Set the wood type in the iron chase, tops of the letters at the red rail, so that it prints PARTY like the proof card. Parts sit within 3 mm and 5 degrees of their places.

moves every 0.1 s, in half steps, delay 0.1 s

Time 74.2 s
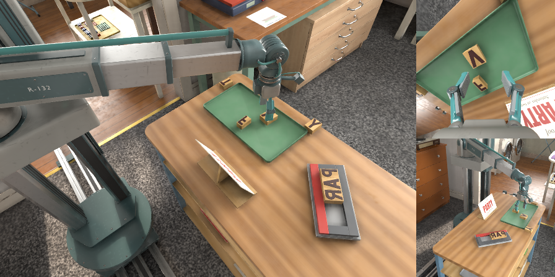C552 R531672416500600500508500400066e507612409

R429500638500570500500
R429500638502572501500
R429502637502572501500
R429502637502572501500
R430508635502570501500
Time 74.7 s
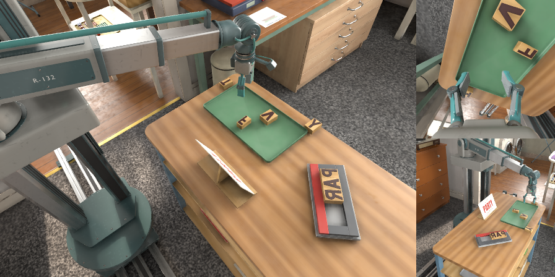C552 R515672446500600499455500411066e493612435

R434514627502566501500
R446520606500554500500
R459524578500542500500
R476522545
R489518520502512501500
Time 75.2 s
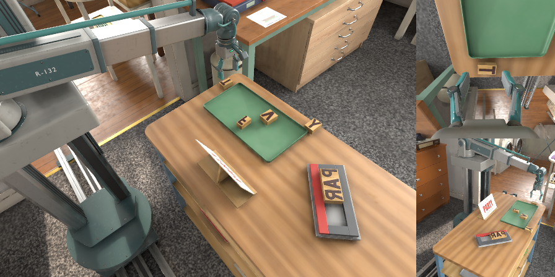C552 R502675471500600499421500439066e481614458

R497510505
hold
hold
hold
R501502498
R500506494
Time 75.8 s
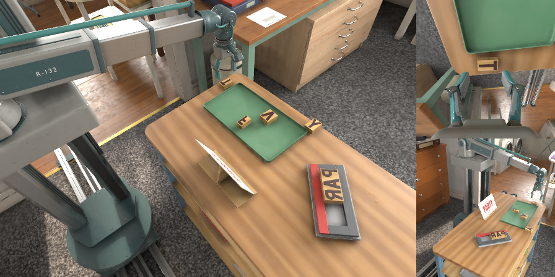C552 R500678474500600500417500444066e480616459

R499514489
R500520485
R499532487
R500540492
R499540498
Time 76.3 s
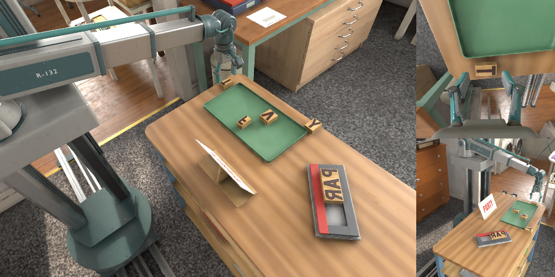C552 R500682471500600500417500444066e480619457

R500534500
R500524500
R500516500500500500472
hold
hold
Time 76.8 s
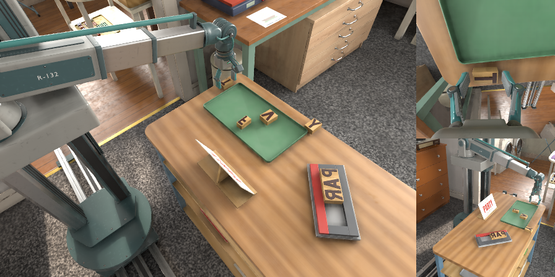C552 R500688471500600500418500443066e480625457

R500500500
hold
hold
hold
hold
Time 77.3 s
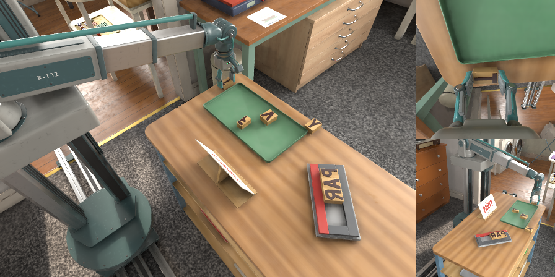C552 R500688471500600500417500443049e480625457

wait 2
R500484500
R501466498
R504442493
R509430482500502500500
R522430456500506500500
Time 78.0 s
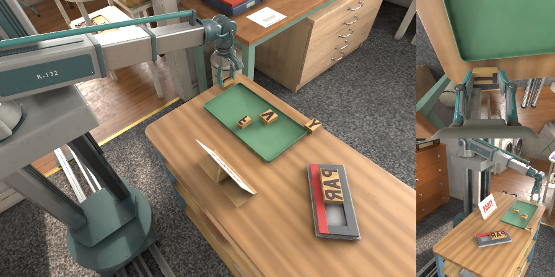C552 R500683471500600500417500443049e480621457

R535442429500512500500
R550464397500516500500
R558484381500518500500
R563496370500518500500
R565500368498518499500
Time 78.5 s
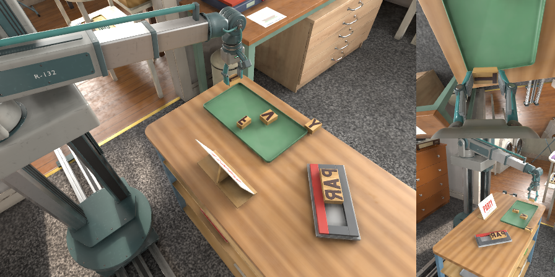C552 R508672455500600500413500451049e487611442

R565500368498518499500
R563500368498518499500
R563500368500518500500
R564500366500520500500
R566500366498520499500
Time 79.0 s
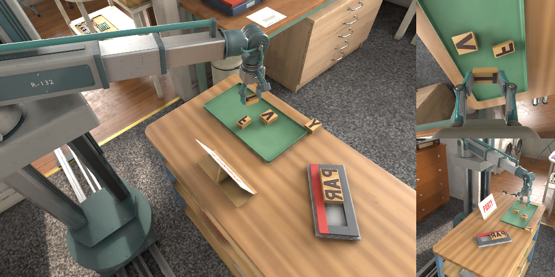C552 R523672426500600500407500463049e499611418

R566500366498520499500
R565500368498518499500
R565500368500518500500
R565500368500518500500
R563500368498520499500
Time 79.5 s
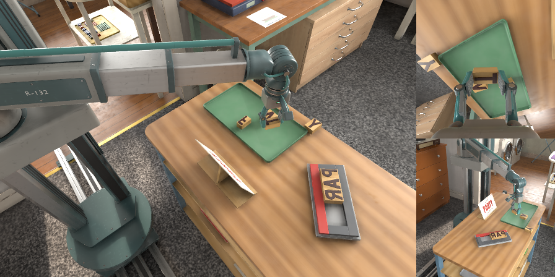C552 R537672397500600500403500477049e513612393

R563500368498520499500
R563498368498518499500
R565498368500518500500
R565498368500518500500
R565500368498520499500
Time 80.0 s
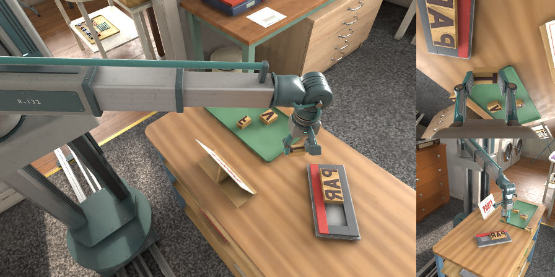C552 R551672368500600500400500491049e527612368

R563502368498520499500
R563506370498518499500
R559510377500516500500
R549518399500514500500
R536522425501512498500
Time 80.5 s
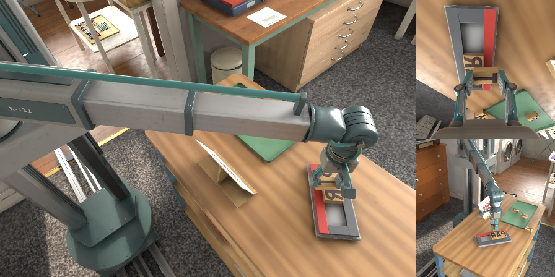C552 R565673340499600500400499505049e541613343

R522520456
R509514480
R503508495498500499500
hold
hold
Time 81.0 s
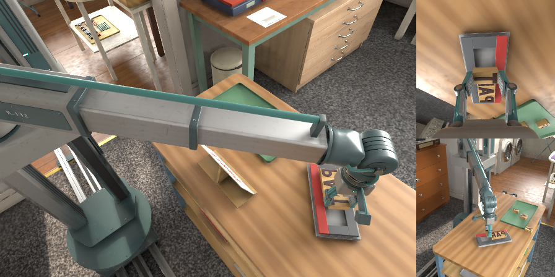C552 R570677330500600500401500511049e546616333

R500500500
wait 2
R500504500
R500510500
R500514500
R500514500
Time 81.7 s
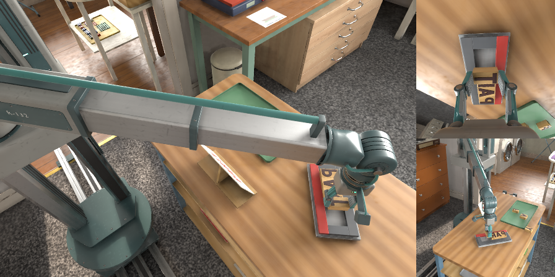C552 R571678330500600500401500510049e546617334

R500514500
R499514502
R499514502
R501514504
R501514504
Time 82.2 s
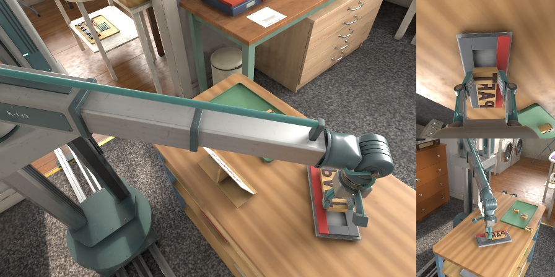C552 R571681330500600500401500510049e546620334

R501514504
R499514502
R500512500
R500512500
R500512500
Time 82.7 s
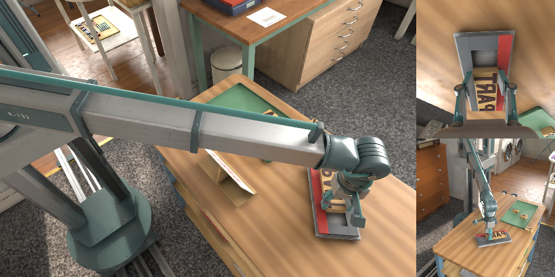C552 R571684330500600500401500510049e546622334

hold
hold
hold
R500500500500500500517
hold
hold
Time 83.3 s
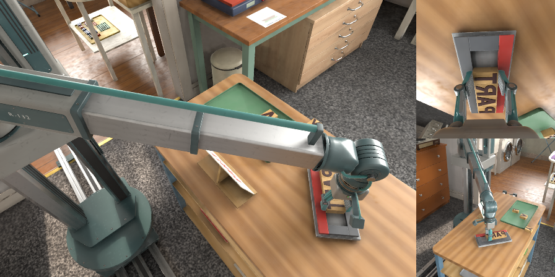C552 R571685330500600500401500510049e546624334

hold
hold
hold
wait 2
R500484500
R499468502
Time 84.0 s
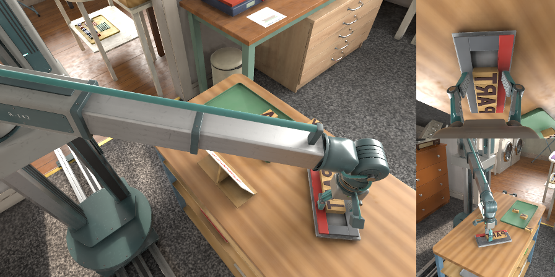C552 R571685330500600500401500510066e546624334

R500446508500498500500
R501436519500496500500
R502442546500488500500
R505458578500478500500
R506476611500468500500
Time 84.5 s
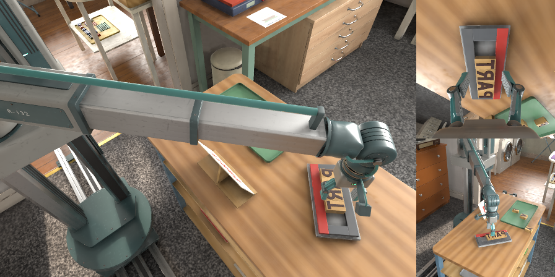C552 R571674335500600500400500506066e546615337

R507490630499464502500
R507498638500462500500
R507502640500460500500
R506502642502460501500
R508502643502460501500
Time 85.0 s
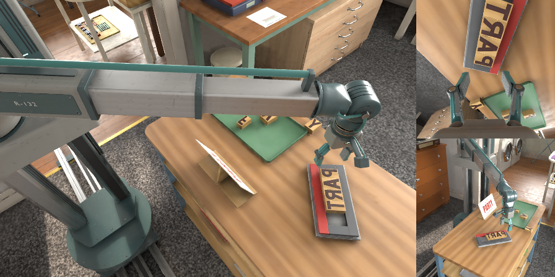C552 R572672363500600499402500478066e547612361

R508500643502460501500
R508502643500460500500
R507506638500462500500
R507514632500464500500
R505522609500470500500
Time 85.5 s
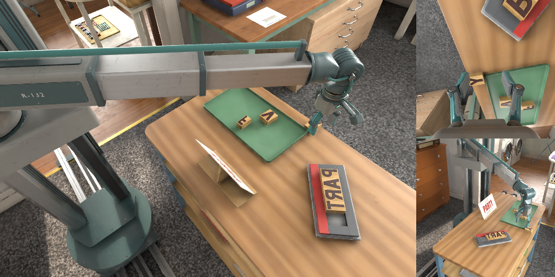C552 R574673394500600499413500451066e549612389

R504526582500478500500
R502524546502486501500
R503518521
hold
R500504500
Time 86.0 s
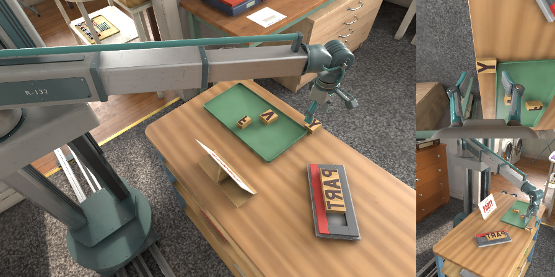C552 R574678408500600500421500439066e550617404

hold
hold
R501510498
R499520496500502500500
R500534494
R500538494
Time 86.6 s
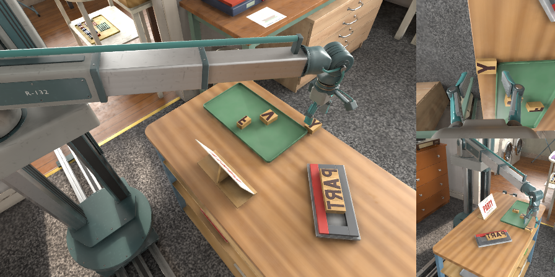C552 R574679408500600500420500439066e550618403

R501538498
R500532500
R500524500
R500514500
hold
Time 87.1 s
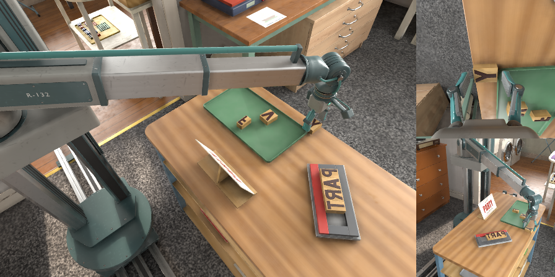C552 R574687407500600500420500440066e550625403

R500502500
R500502500500500500472
hold
hold
hold
hold
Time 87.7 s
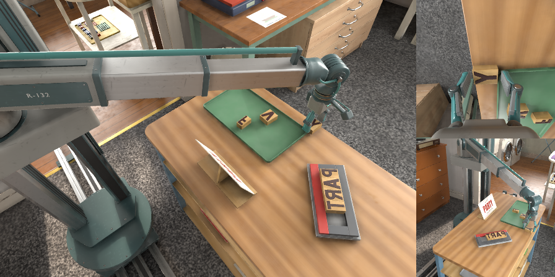C552 R574688407500600500420500440059e550626403

hold
hold
hold
hold
hold
R500484500
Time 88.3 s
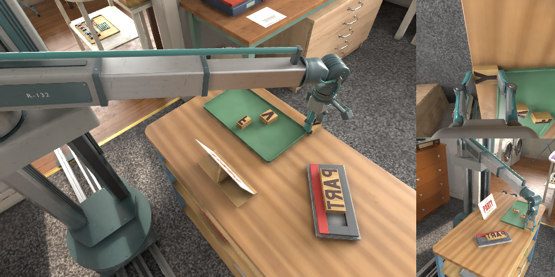C552 R574687407500600500420500440049e550626403

R500466500
R500442494500496500500
R498428483500488500500
R498430460500468500500
R496446435500448500500
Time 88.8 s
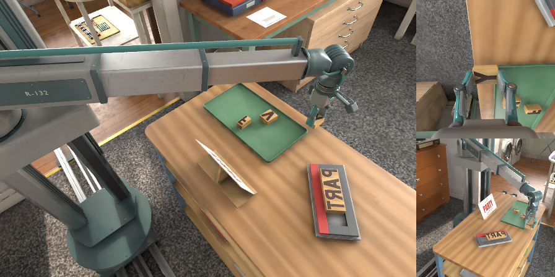C552 R574678406500600500423500437049e550618402

R495468410500428500500
R493486393500414500500
R493496384500408500500
R492500380500404500500
R492500380498404499500
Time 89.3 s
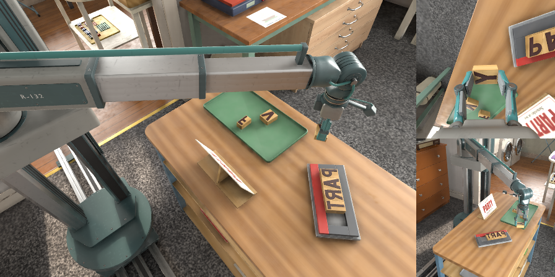C552 R573672385500600500470500405049e548612385

R492500380498404499500
R494500381498404499500
R494500381500404500500
R493500383500404500500
R493500383500404500500
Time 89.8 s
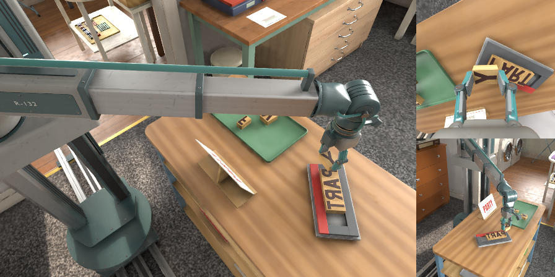C552 R572672359500600500541500409049e547612362

R492500382500404500500
R492500380500404500500
R493504384500406500500
R493508391498412499500
R495514410498426499500
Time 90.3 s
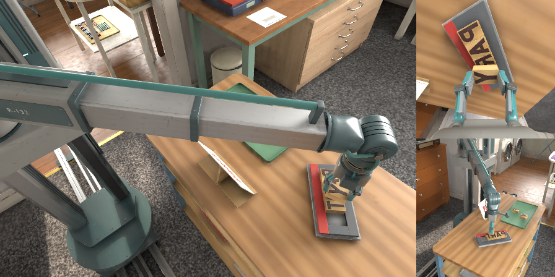C552 R570672333500600501591500458049e546612338

R495518431498444499500
R498518460500466500500
R499514481
hold
R500502500
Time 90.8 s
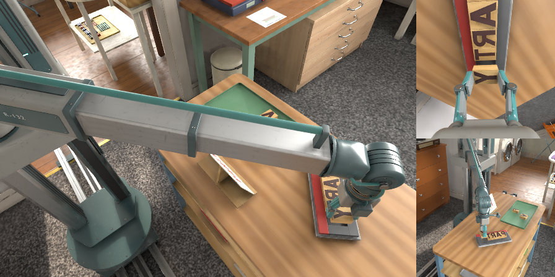C552 R570676321500600500599500489049e545615326

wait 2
R500502500
R499506502
R499512502
R499514502
R500514500
R500514500
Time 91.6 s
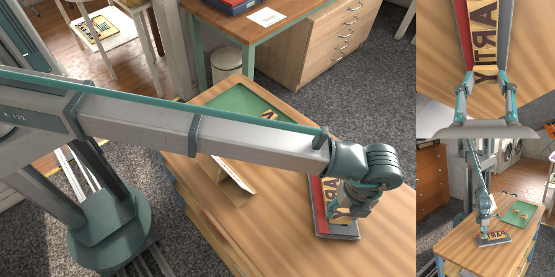C552 R570678321500600500599500489049e545617326

R499514502
R501514504
R500514506
R501514504
R499514502
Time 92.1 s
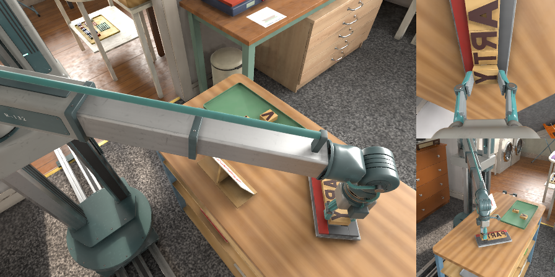C552 R570681322500600500599500489049e545620327

R500512500
R500512500
R500512500
R500514500
hold
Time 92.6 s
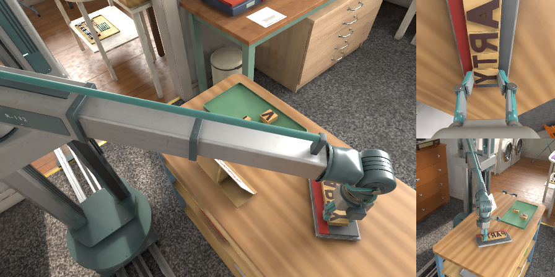C552 R570684322500600500599500489049e545622327

hold
R500502500500500500517
hold
hold
hold
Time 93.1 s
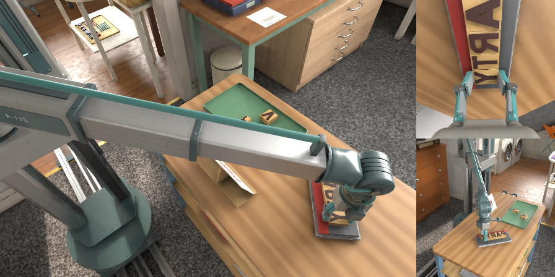C552 R570685322500600500599500489053e545623327

hold
R500496500
R500488500500500500530
R500468500
R500444500
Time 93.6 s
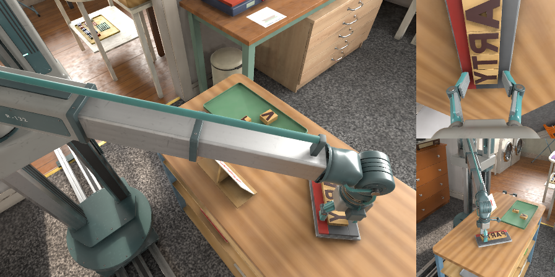C552 R570684322500600500599500489071e545623327

R500422500
R498408499
R500404500
R500406500
R500426500
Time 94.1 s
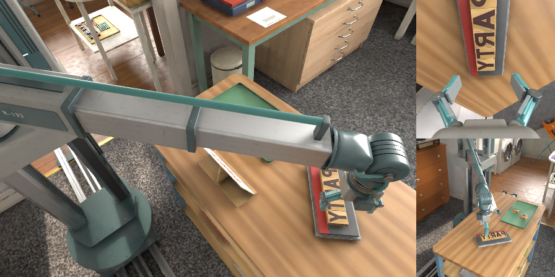C552 R570668322500600500599500489096e545608327

R500450500
R500474500
hold
hold
hold
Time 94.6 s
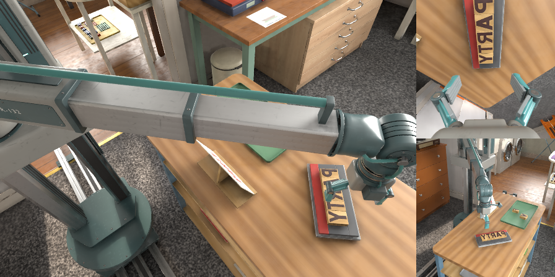C552 R570657322500600500599500489096e545599327

hold
hold
hold
hold
hold
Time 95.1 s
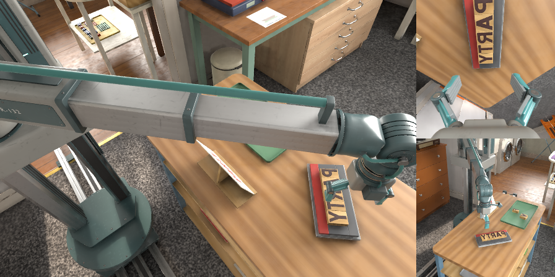C552 R570657322500600500599500489096e545599327

hold
hold
hold
hold
hold
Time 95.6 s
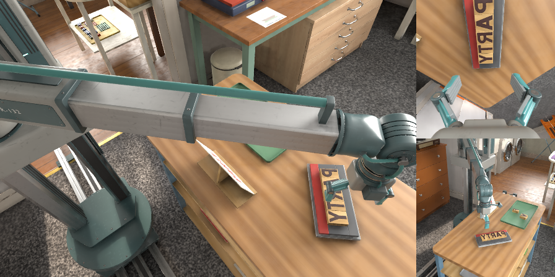C552 R570657322500600500599500489096e545599327

done
